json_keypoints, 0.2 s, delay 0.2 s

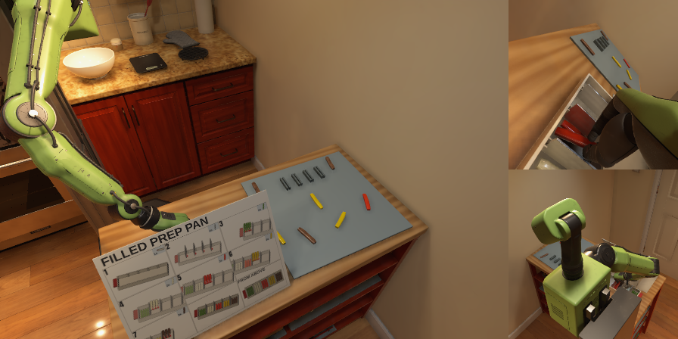R 161 -563 45, 1 -23 -97, 100 -1 1, 0, tips 15 36 124, 16 57 125, 7 44 68, -10 41 60. Base. Camera 153 -1113 830, 30 65 -69, 90 -43 -1
{"arm": {"points": [160.0, -535.9, 161.8, 151.1, -563.0, 44.8, 171.4, -563.1, 45.0], "thumb": [15.2, 35.6, 124.4], "index": [15.9, 57.4, 125.3], "middle": [6.8, 44.1, 67.6], "ring": [-9.9, 41.4, 59.9]}, "base": [0.0, 0.0, 0.000]}

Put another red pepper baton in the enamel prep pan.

{"arm": {"points": [160.5, -536.4, 161.9, 149.7, -563.1, 44.9, 173.2, -563.2, 45.1], "thumb": [15.1, 32.9, 124.6], "index": [15.9, 59.0, 125.4], "middle": [6.8, 44.1, 67.7], "ring": [-9.9, 41.4, 60.0]}, "base": [-0.1, 0.0, 0.000]}
